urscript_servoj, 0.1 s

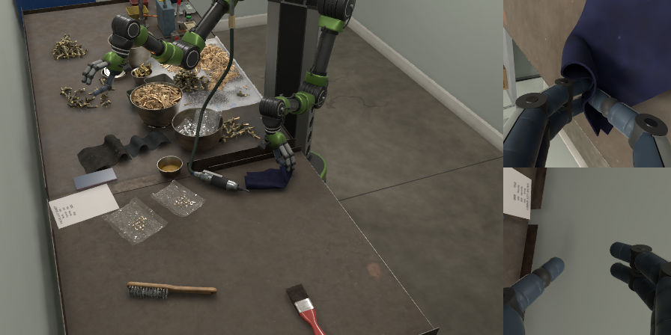R joints 14 52 83 0 -108 0, 827 -408 354, 89 -22 -39, 38 -9 92, 45, tips 0 -32 145, 12 31 146, -12 31 146. L joints -10 14 101 -8 -112 67, 590 242 45, 37 64 -67, -33 -58 -74, 0, tips 0 8 145, 12 -5 148, -12 -5 148. Torso joints 511. Camera 2031 684 1286, -71 -29 -64, -40 92 2
servoj([0.2456, 0.9121, 1.4450, -0.0021, -1.8847, -0.0026]) # right
rq_move(163) # right
set_thumb([0.000, -0.032, 0.145]) # right
set_index([0.012, 0.031, 0.146]) # right
set_middle([-0.012, 0.031, 0.146]) # right
servoj([-0.1785, 0.2461, 1.7605, -0.1396, -1.9482, 1.1704]) # left
rq_move(255) # left
set_thumb([0.000, 0.008, 0.145]) # left
set_index([0.012, -0.005, 0.148]) # left
set_middle([-0.012, -0.005, 0.148]) # left
set_torso([0.511])

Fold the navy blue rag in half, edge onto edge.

set_index([0.012, 0.031, 0.147]) # right
set_middle([-0.012, 0.031, 0.147]) # right
servoj([-0.1659, 0.1894, 1.8388, -0.1288, -1.9502, 1.0037]) # left
set_thumb([0.000, -0.012, 0.135]) # left
set_index([0.012, 0.013, 0.139]) # left
set_middle([-0.012, 0.013, 0.139]) # left
